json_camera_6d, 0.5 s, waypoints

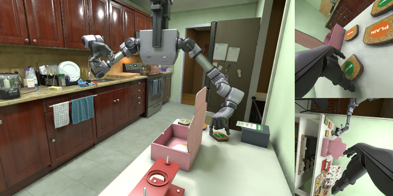R -257 -207 898, 4 72 -69, 100 0 6, 96, tips 15 -12 123, 26 105 124, 5 106 125, -16 106 122, -40 102 103. L 383 185 844, 4 99 -10, 95 -1 31, 59, tips 15 4 125, 25 -95 126, 5 -44 74, -11 -40 66, -27 -38 59. Base. Camera 404, 2 -97 -24
{"right": {"position": [-0.257, -0.207, 0.898], "rotation": [-0.046, 0.695, 0.718, 0.998, 0.000, 0.064], "gripper": 0.096, "thumb": [0.015, -0.012, 0.123], "index": [0.026, 0.105, 0.124], "middle": [0.005, 0.106, 0.125], "ring": [-0.016, 0.106, 0.122], "little": [-0.040, 0.102, 0.103]}, "left": {"position": [0.383, 0.185, 0.844], "rotation": [-0.303, 0.106, 0.947, 0.952, -0.005, 0.306], "gripper": 0.059, "thumb": [0.015, 0.004, 0.125], "index": [0.025, -0.095, 0.126], "middle": [0.005, -0.044, 0.074], "ring": [-0.011, -0.040, 0.066], "little": [-0.027, -0.038, 0.059]}, "base": [0.000, 0.000, 0.000]}

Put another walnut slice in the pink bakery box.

{"right": {"position": [-0.257, -0.207, 0.898], "rotation": [-0.046, 0.695, 0.718, 0.998, -0.001, 0.064], "gripper": 0.096, "thumb": [0.015, -0.012, 0.123], "index": [0.026, 0.105, 0.124], "middle": [0.005, 0.106, 0.125], "ring": [-0.016, 0.106, 0.122], "little": [-0.040, 0.102, 0.103]}, "left": {"position": [0.382, 0.195, 0.846], "rotation": [-0.303, 0.107, 0.947, 0.952, -0.006, 0.305], "gripper": 0.051, "thumb": [0.015, -0.003, 0.126], "index": [0.025, -0.088, 0.127], "middle": [0.005, -0.044, 0.071], "ring": [-0.011, -0.040, 0.063], "little": [-0.027, -0.038, 0.058]}, "base": [0.000, 0.000, 0.000]}
